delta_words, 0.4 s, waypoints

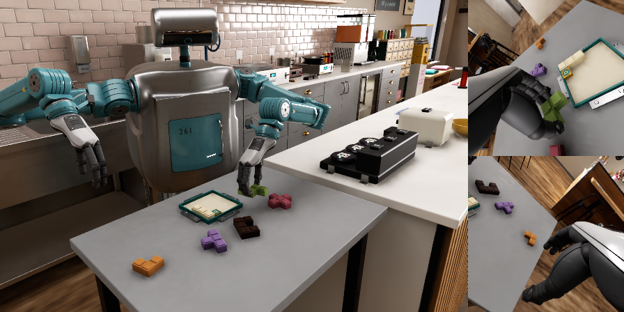R -329 298 698, 0 100 0, 71 0 -71, 78, tips 15 0 124, 21 93 125, 4 93 126. L 39 403 836, 0 100 0, 54 0 84, 42, tips 16 -17 124, 21 -75 125, 4 -75 125. Camera 470, -1 35 94, 100 2 0

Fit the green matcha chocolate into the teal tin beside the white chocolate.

R right 0 close 1t500500500i500500500m500500500 L left 119 down 1 away 3 cw 10 close 15t501489498i500507499m500505499
